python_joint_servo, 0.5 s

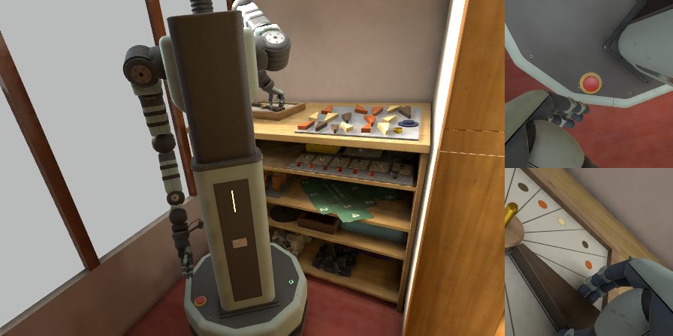R joints 128 -10 -4 109 26 -6 68, 494 -310 848, -1 -1 -100, 39 -92 0, 39, tips 13 11 105, 20 61 105, 5 64 105, -9 36 47. L joints 25 3 6 55 3 0 -5, -78 202 418, -92 0 -39, -39 -1 92, 81, tips 13 10 103, 18 -89 104, 3 -90 105, -11 -90 102. Torso joints 692. Base. Camera -884 19 1144, 91 -11 -40, -17 -98 -10
right.servo_j([2.228, -0.178, -0.071, 1.903, 0.459, -0.112, 1.179])
right.gripper.move(0.039)
right.move_thumb(0.013, 0.011, 0.105)
right.move_index(0.020, 0.061, 0.105)
right.move_middle(0.005, 0.064, 0.105)
right.move_ring(-0.009, 0.036, 0.047)
left.servo_j([0.434, 0.047, 0.103, 0.966, 0.061, 0.006, -0.092])
left.gripper.move(0.081)
left.move_thumb(0.013, 0.010, 0.103)
left.move_index(0.018, -0.089, 0.104)
left.move_middle(0.003, -0.090, 0.105)
left.move_ring(-0.011, -0.090, 0.102)
torso.move(0.692)
base.move(0.000, 0.000, 0.000)

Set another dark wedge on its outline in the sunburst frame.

right.servo_j([2.288, -0.177, -0.071, 1.932, 0.451, -0.129, 1.151])
right.gripper.move(0.046)
right.move_thumb(0.013, 0.010, 0.105)
right.move_index(0.020, 0.069, 0.105)
right.move_middle(0.005, 0.068, 0.105)
right.move_ring(-0.009, 0.034, 0.054)
left.servo_j([0.433, 0.047, 0.103, 0.965, 0.061, 0.006, -0.092])
